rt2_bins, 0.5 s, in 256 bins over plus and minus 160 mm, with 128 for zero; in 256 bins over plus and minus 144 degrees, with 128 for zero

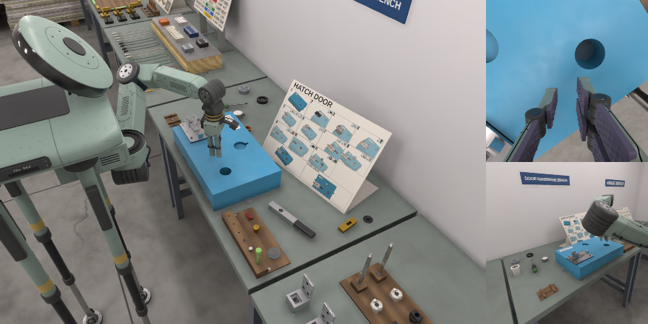R 539 3 161, 2 1 -100, -67 -74 -2, 22. Base. Camera 153 -980 1042, 33 67 -67, 89 -45 0

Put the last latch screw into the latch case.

0 113 30 105 128 128 112 208 128 128 128
